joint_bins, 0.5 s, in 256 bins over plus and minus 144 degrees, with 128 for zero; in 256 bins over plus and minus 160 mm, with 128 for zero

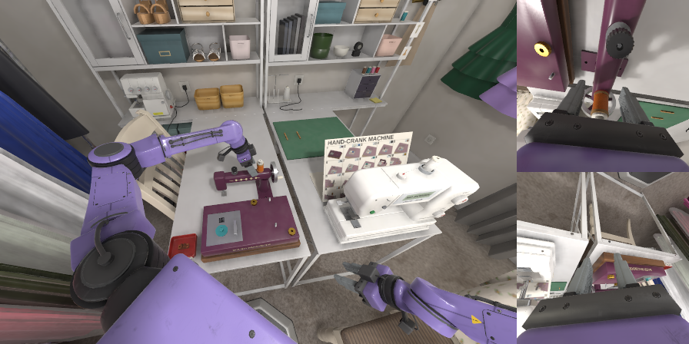R joints 133 41 16 137 52 4 -147, 363 -115 123, 16 56 -81, -96 28 0, 40. L joints 88 70 85 95 -62 -76 -5, 556 338 172, 23 -26 -94, 76 65 1, 63. Torso joints 764. Base. Camera 118 41 719, 58 35 -74, 52 -85 0

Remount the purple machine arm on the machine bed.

128 128 128 128 128 128 128 109 124 127 127 126 125 133 125 170 128 128 128 128
